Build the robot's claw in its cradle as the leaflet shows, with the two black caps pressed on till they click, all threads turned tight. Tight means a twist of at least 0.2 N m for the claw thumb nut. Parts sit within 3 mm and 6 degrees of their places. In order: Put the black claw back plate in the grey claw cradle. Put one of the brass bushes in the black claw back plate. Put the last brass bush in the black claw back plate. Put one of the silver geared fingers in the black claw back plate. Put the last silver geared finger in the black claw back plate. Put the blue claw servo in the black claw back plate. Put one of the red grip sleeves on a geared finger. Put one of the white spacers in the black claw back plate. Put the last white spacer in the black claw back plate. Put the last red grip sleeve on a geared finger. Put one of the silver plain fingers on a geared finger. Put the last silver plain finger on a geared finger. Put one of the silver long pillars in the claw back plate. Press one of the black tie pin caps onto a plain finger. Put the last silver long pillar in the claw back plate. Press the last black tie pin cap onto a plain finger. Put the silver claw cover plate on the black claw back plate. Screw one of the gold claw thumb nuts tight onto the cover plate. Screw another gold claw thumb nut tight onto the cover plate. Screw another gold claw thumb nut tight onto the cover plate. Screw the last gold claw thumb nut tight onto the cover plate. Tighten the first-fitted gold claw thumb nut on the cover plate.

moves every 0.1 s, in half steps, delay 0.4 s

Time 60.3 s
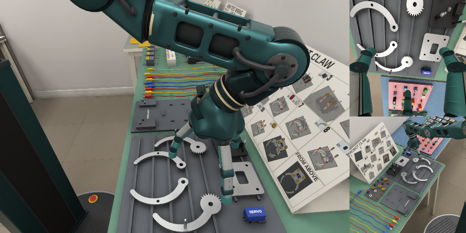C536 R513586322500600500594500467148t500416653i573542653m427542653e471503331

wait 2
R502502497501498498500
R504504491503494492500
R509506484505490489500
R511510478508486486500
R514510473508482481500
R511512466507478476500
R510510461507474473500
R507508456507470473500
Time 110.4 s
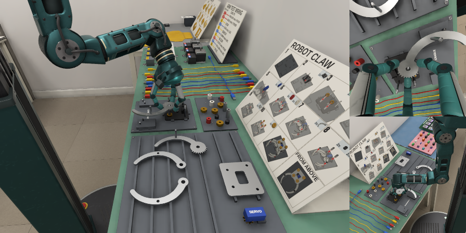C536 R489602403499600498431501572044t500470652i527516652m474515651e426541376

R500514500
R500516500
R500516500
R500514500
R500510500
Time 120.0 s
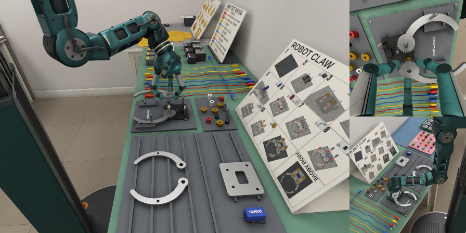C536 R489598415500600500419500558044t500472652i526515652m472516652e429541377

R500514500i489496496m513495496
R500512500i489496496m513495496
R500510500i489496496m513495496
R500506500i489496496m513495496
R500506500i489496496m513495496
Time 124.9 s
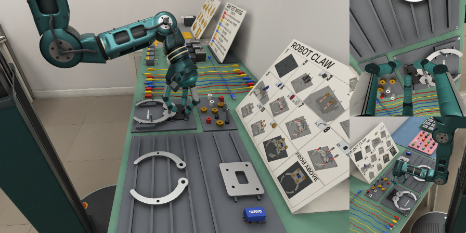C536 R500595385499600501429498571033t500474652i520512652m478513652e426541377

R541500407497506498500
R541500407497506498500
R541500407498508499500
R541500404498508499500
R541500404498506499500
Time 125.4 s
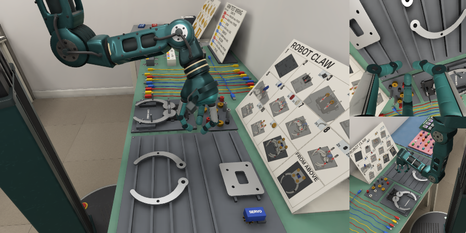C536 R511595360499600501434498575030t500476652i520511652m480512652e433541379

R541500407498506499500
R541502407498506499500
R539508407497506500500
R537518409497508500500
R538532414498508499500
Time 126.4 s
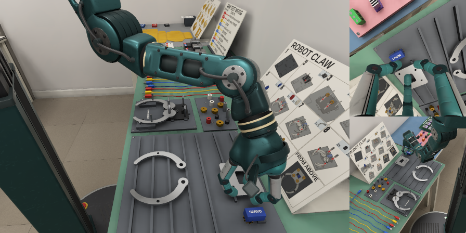C536 R532600312499600501443499582032t500476653i521512653m479512653e464532360

hold
hold
R500502500
R500506500500502500500
R503510500
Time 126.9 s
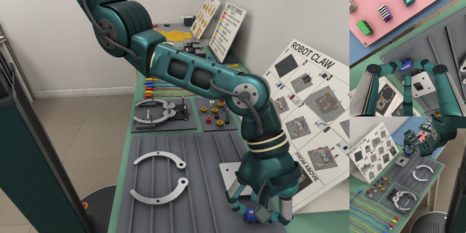C536 R534603306500600500444500583032t500476653i521512653m479512653e470527354

R503512500
R500510500
R499512502
R500512500
R500508500
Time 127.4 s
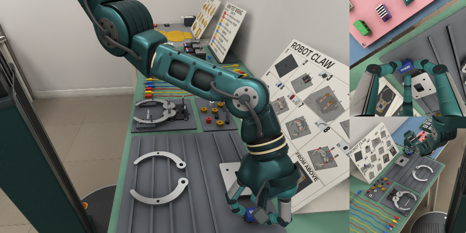C536 R534605306500600500445500583032t500476653i521512653m479512653e471526354

hold
hold
Rt500502500i498499500m502499500
R500500500t500506500i495497500m505497500
hold
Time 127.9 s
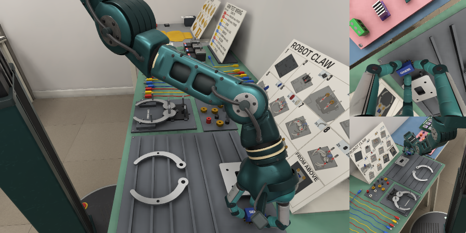C536 R534608306500600500445500583032t500476653i521512653m479512653e472525353

Rt500503499i497498499m504498499
Rt500505497i493496496m508496496
Rt500505497i493496496
Rt500506498
hold
Rm507496497
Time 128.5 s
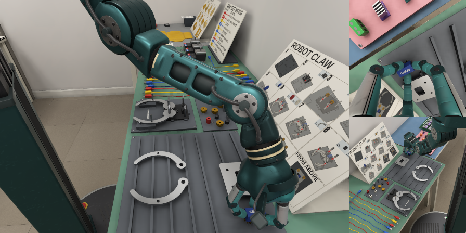C536 R534608306500600500445500583023t500480653i517510653m482510653e472525353

Ri494496498
hold
Ri493496497
R500486500t500506498m508495497
R499468502t500506497
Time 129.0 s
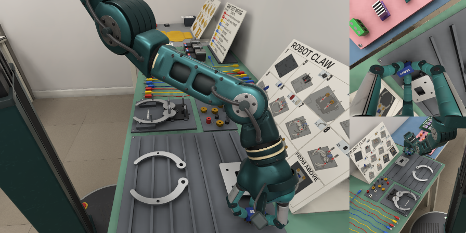C536 R534608306500600500445500583021t500481652i516509652m483510652e472525353

R493448517m508495496
R486436537500502500500t500507497i493495496m508495496
R476436562i492495496m509494495
R470448581i492495496
R464470592i492495496
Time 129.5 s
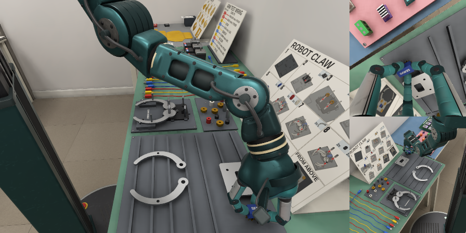C536 R534603307500600500445500584021t500482652i516509652m484509652e471527354

R464488597i492495496m508494496
R464498597
R464502597502498501500
R464502597
R462500598
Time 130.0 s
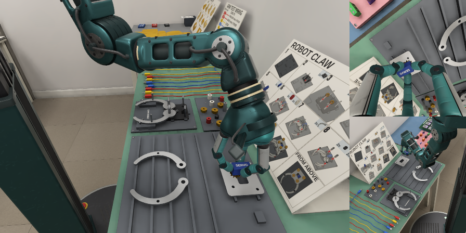C536 R527590325501600499446501584020t500481652i516509652m484509652e458535366

R464500597
R464502597
R465502595
R463500594
R463500594
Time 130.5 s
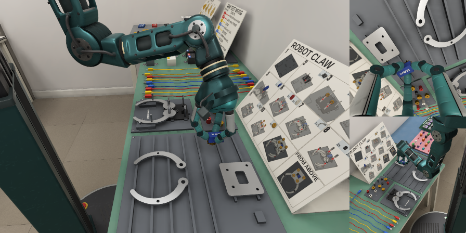C536 R517590351500600499445501584020t500481652i516509652m484509652e444540376

R464502597i493494497m508494496
R464502597i493494497m508494496
R464500597i493494496m508494496
R465500595i493494496m508494496
R467502592i493494496m508494496
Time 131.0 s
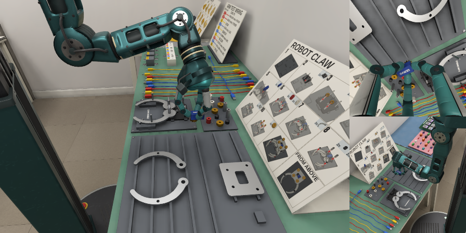C536 R508590376500600499445501584020t500481652i516509652m484509652e434541379

R472512578i493494496m508494496
R477524564i493494496m508494496
R487536540i493494496m508493496
R495544518i493494496m508493496
R499542504i493494496m508493496
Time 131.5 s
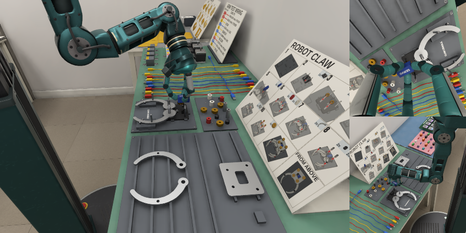C536 R498591400501600499445501584020t500481652i516509652m484509652e433541380

R500532500i493494496m508493495
R500516500i493494496m508493495
Ri493494497m508493496
Ri493494496m508493496
R500500500i493494496m507493496
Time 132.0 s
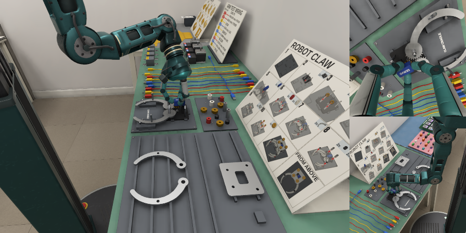C536 R496600408500600500445500584020t500482652i515509652m484509652e434541382

Ri493494496m508493496
R501502498501500498500i493494496m508493496
R501504498504500498500i493494496m508493496
R501506498i493494497m508493496
R500506500i493494497m508493496
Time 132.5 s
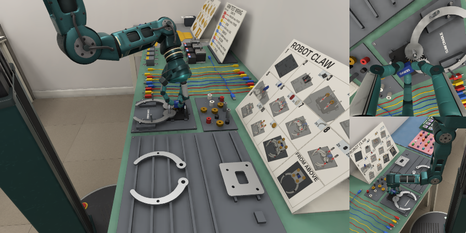C536 R496602408500600500445500584020t500482652i515509652m484509652e434541382

R500506500i493494497m508493496
R500506500t500508497i493493496m507493496
R500506500i493493496m507493496
R500506500i493493496m508493496
R500504500t500507497i494494496m507493496
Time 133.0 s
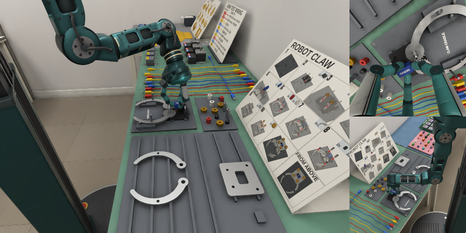C536 R496603407501600502445499583020t500482652i516509652m484509652e433541381

Rt500506497i494494496m507493496
Ri494494496m507493496
Ri494494496m507493496
Ri495495497m506494497
Rt500502499i498498499m503497499
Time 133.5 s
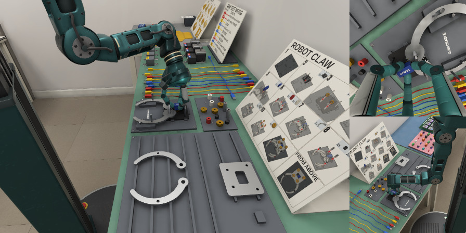C536 R496604407501600501445499584020t500482652i516509652m484509652e434541382

Rt500499500i500500501m499500500
R500502500500500500500i501501500
Rt500498500i501501500m498501500
Rt500497500i502501500m498501500
Ri502501500
Rm498501500
Rt500497501m497502500
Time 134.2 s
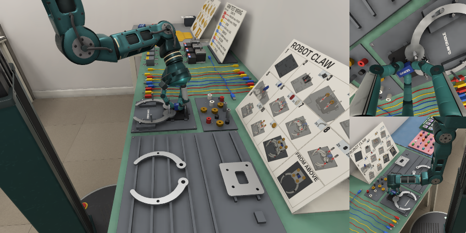C536 R496604407501600501445500584022t500481652i517510653m483510653e433541381

R503500500t500494501i502501500m495503500
R504498501t500495501i501500500
R503494502t500492501i503502500m492504501
R503488502t500492501m492504501
R503480502t500493501
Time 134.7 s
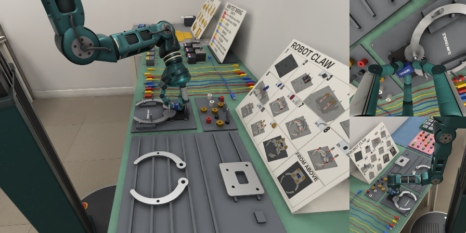C536 R496604407501600501445500584025t500480651i519511652m482510652e433541381

R505472503t500498500i499499500m496502501
R504464501t500504500i496498500m502499501
R504462498
R517472490t500505500m504497500
R535488481t500505500m505497500
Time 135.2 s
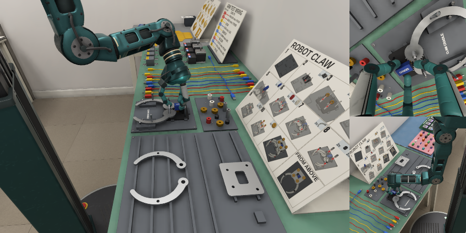C536 R496602407501600501445499584038t500471652i522513652m476514652e433541381

R558498470t500504499i495497498m506497498
R575502463497500500500t500516493i479488489m521488489
R582508460t500502499i498499499m503498499
R582518460497500500500t500507497i493496496m509495496
R570532464t500493504i511506505m491505505
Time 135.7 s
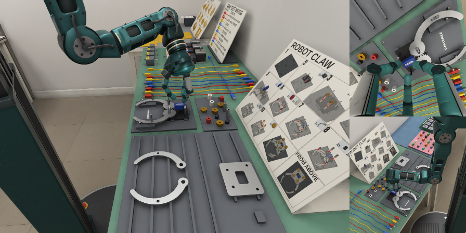C536 R500595406501600502445499584029t500477652i518510652m479512653e435541382

R554546472
R530546485
R512534494
R501518498
hold
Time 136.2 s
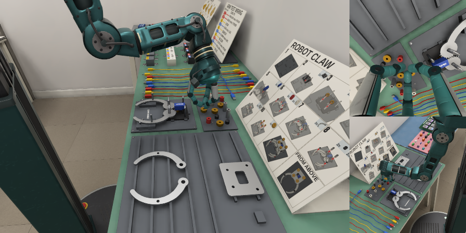C536 R520598395500600500445500584008t500485650i509505648m490506649e449539386

R499502502
hold
hold
R500504500
R500508500
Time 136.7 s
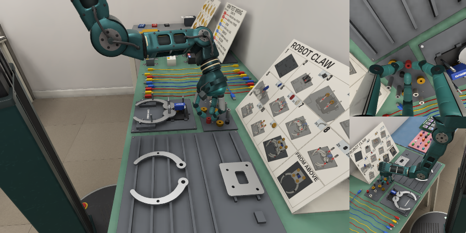C536 R524606393500600500445500584023t500480653i517510652m483510652e452538387

R500510500
R500510500
R500512500
R500512500
R500512500
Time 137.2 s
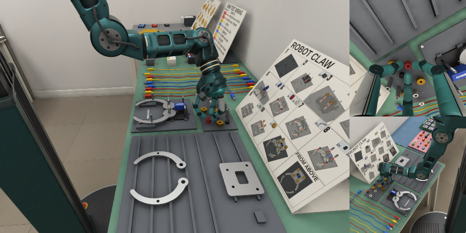C536 R524607393500600500445500584023t500480653i517510652m483510652e452538387

R500510500
R500506500
hold
hold
Rt500504500i498499500m503498500
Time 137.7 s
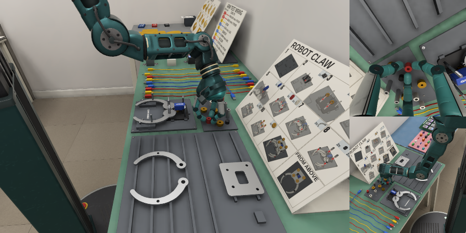C536 R524610393500600500445500584023t500480653i517510652m483510652e453538387

Rt500505500i497498500m504498500
Rt500505500m504498500
Rt500505500i497498500m504498500
Rt500505500i497498500m504498500
Rt500501500i501500500m502499500
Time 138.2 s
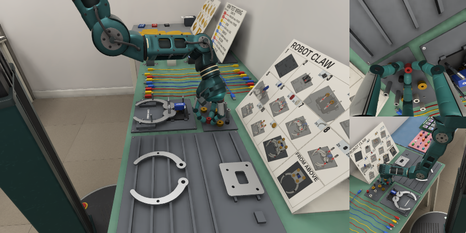C536 R524611393500600500445500584020t500482653i516509652m484509652e453537387

Rt500503498i496498498m504498498
Rt500506496i492495495m508495495
Rt500507496i491495495
Rt500506497i492496496
hold
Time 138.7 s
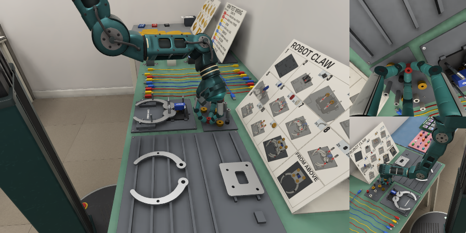C536 R524611393500600500445500584014t500486653i515508653m487507653e453537387

hold
R499484502
R495466504500498500500i492495496m508496496
R478448514500496500500m508496496
R458436524499494502500t500506497
R440436536499492502500t500507497i491495495m509496495
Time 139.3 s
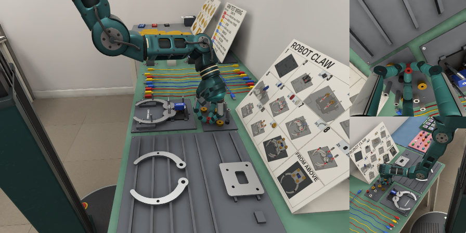C536 R524611393500600500445500584011t500487652i514508652m488507652e453538387

R427448544502490501500i490494495m510495495
R421470550502490501500
R420488551502490501500m510495495
R420498551499490502500m510495495
R418500550499488502500
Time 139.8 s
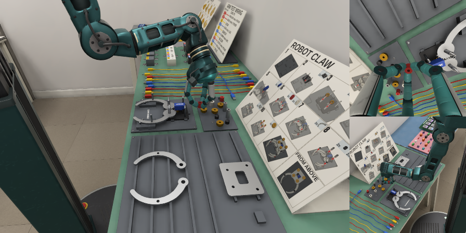C536 R514596399501600499441501581011t500487652i513508652m488507652e445539386

R418502550502488501500
R418502550502490501500
R421502550500490503500
R425502547500490503500
R435508540502492501500
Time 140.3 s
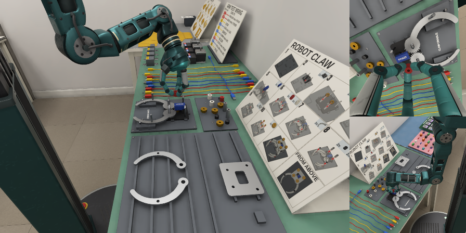C536 R493593412501600499433501574011t500487652i513508652m488507652e433541382

R451512531502494501500
R472516519500496503500m510496495
R489516509m510496495
R496510502m510496495
R500504500i490494495m510496495
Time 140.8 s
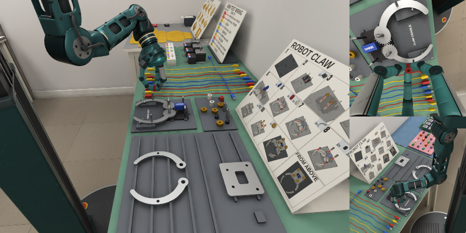C536 R474594424501600500427501569011t500487652i513508652m488507652e430541378

Rm510496495
Rm510496495
Ri490493495m510496495
Rm510496495
R503500500m510496495
R503502500m510496494
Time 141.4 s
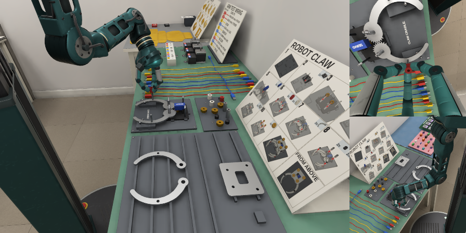C536 R472597426500600500426500568011t500487652i513508652m488507652e430541379

R501506498m510496494
R500508500i490493494m510496495
R500508500i490493494m510496495
R500508500i490493494m510496495
R500508500i490493494m510496495
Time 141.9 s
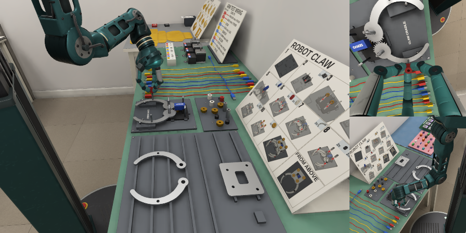C536 R472597426500600500426500568011t500487652i513508652m489507652e430541379

R500510500m510496495
R500510500m510496495
R500510500t501508496m510497495
R500510500m510497495
R500510500m510497495
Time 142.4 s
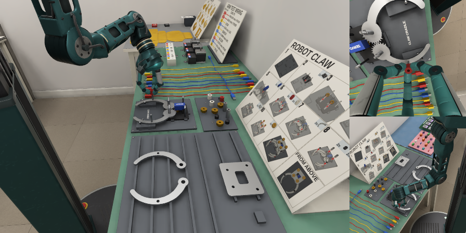C536 R472599426500600500426500568011t500487652i513508652m488507652e430541379

R500510500m510497495
R500510500m510497495
R500510500i490493494m510497495
R500510500i490493494m510497495
R500510500i490493494m510497495
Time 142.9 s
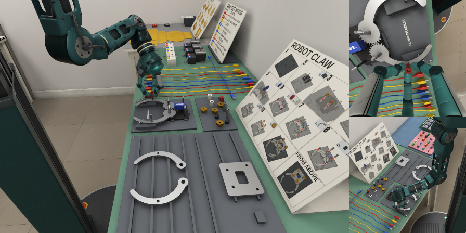C536 R472602426500600500426500568011t500487652i513508652m488507652e430541379

R500510500i490493494m510497495
R500508500i490493494m510497495
Ri490493494m510497495
R500502500m510497496
Rm510497496
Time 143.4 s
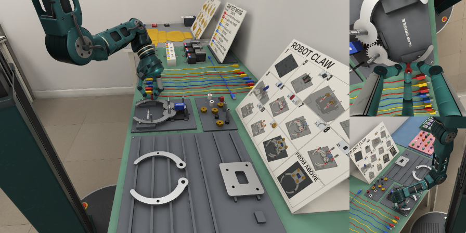C536 R472605426500600500426500568011t500487652i513508652m488507652e430541379

Ri490493494m510497495
Rt500505498i492495496m508498497
Rt500502499i497498499m503499499
Rt500499500i501500500m499500500
Rt500499500i501501500m499501500
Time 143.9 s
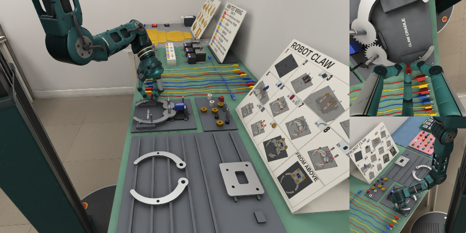C536 R472606426500600500426500568011t500487652i513508651m488507652e430541379

Rt500498500i501501500m498501500
Rt500498500i502501500m498501500
hold
Rt500497500m498501500
hold
Rt500498500
R500498500t500499500
